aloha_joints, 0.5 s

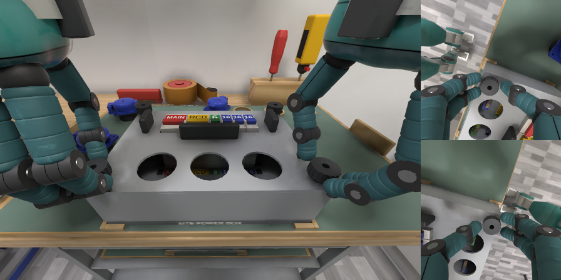R joints 108 58 -96 135 91 -69 -102, 303 -111 107, 0 0 -100, -94 -33 0, 25, tips 0 -21 145, 12 21 147, -12 21 147. L joints 126 54 -116 135 -85 52 116, 301 114 106, 0 0 -100, 95 32 0, 26, tips 0 22 146, 12 -21 146, -12 -21 147. Torso joints 471. Base. Head 0 37. Camera 195 0 215, 80 0 -60, 0 -100 0
[2.204, 0.938, -2.023, 2.364, -1.479, 0.911, 2.022, 0.21, 0.000, 0.022, 0.146, 0.012, -0.021, 0.146, -0.012, -0.021, 0.147, 1.893, 1.009, -1.669, 2.359, 1.596, -1.199, -1.773, 0.20, 0.000, -0.021, 0.145, 0.012, 0.021, 0.147, -0.012, 0.021, 0.147, 0.471, 0.000, 0.000, 0.000, -0.002, 0.648]

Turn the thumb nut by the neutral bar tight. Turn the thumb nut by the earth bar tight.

[2.223, 0.921, -2.057, 2.360, -1.471, 0.882, 2.824, 0.02, 0.000, 0.015, 0.145, 0.012, -0.015, 0.147, -0.012, -0.014, 0.147, 1.874, 1.001, -1.658, 2.361, 1.583, -1.209, -2.852, 0.12, 0.000, -0.017, 0.146, 0.012, 0.016, 0.147, -0.012, 0.016, 0.147, 0.472, 0.000, 0.000, 0.000, -0.002, 0.646]
